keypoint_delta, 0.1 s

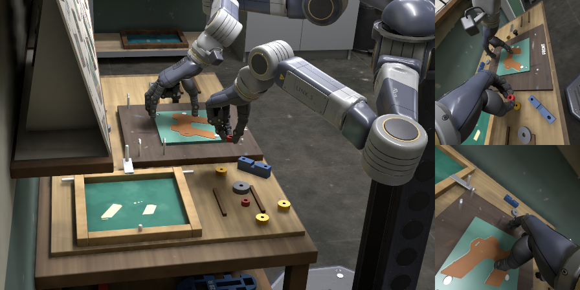R -72 656 1446, 1 100 0, -99 1 -11, 88, tips 15 -4 124, 24 98 125, 6 101 125, -10 40 66, -21 39 60. L 59 623 1269, 0 100 -1, 67 -1 -74, 11, tips 15 -32 124, 24 -59 126, 6 -56 125, -10 -41 60, -21 -40 54. Base. Camera 727, 2 46 89, 100 -5 0

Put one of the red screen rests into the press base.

R441493488478499498525499501t500514500i500488500m500487500r500500500l500500500 L514517544492499508507499492t501496499i499504499m500501499r500500500l500500500 B500500500
